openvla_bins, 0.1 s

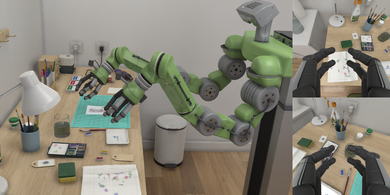R -295 -21 1606, -69 70 -16, -53 -34 78, 30, tips 18 -23 146, 18 23 147, -18 23 147, -18 -23 147. L -126 57 1238, -71 67 23, -5 -37 93, 30, tips 18 23 146, 18 -23 146, -18 -23 146, -18 23 146. Camera 811, 5 -93 -37

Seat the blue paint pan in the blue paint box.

127 133 130 128 128 128 61 128 128 128 128 128 128 128 128 128 128 128 128 128 133 130 128 128 128 61 128 128 128 128 128 128 128 128 128 128 128 128
